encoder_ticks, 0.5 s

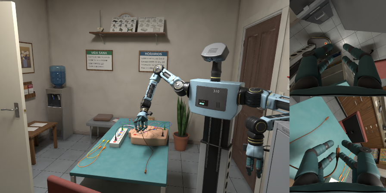R joints 35 125 -93 128 42 20 59, 311 -421 206, 70 30 -65, 72 -26 65, 17, tips 18 -17 131, 19 17 131, -19 10 130, -19 -12 131. L joints 71 79 -84 126 -104 87 49, 368 318 208, -1 10 -99, 100 1 -1, 24, tips 19 20 131, 19 -20 131, -19 -20 131, -19 20 131. Torso joints 829. Base. Camera 1286 400 693, -77 -61 -19, -63 78 2
2444,3471,994,3508,2527,2275,2724,17,18,-17,131,19,17,131,-19,10,130,-19,-12,131,2855,2948,1093,3486,863,3033,2600,24,19,20,131,19,-20,131,-19,-20,131,-19,20,131,829,0,0,2048

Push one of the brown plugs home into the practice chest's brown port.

2483,3675,786,3524,2288,2330,2322,17,18,-17,131,19,17,131,-19,-2,125,-20,2,125,2855,2947,1093,3485,863,3033,2600,23,19,20,131,19,-20,131,-19,-20,132,-19,20,131,829,0,0,2048
